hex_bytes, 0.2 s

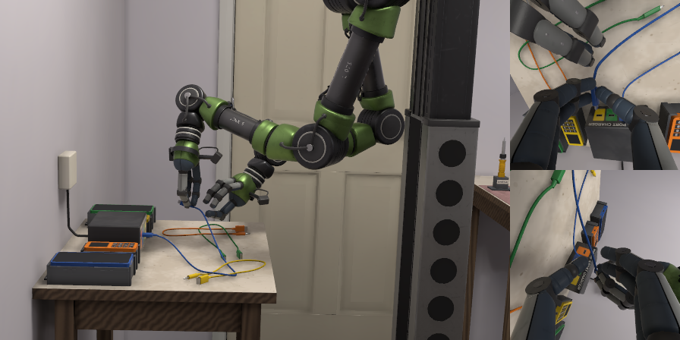R -93 426 1875, -62 26 -74, 10 -91 -40, 16, tips 0 -17 146, 12 16 147, -12 16 146. L -149 410 1865, 4 98 17, -23 17 -96, 1, tips 0 9 144, 12 -7 145, -12 -10 146. Base. Camera 1347, 1 17 98, 100 -3 0

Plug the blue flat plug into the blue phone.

80B7F185D8C26AB6EFDEB800800800800800800800800800800800800800800800FFF800800800800800800800800800800800800
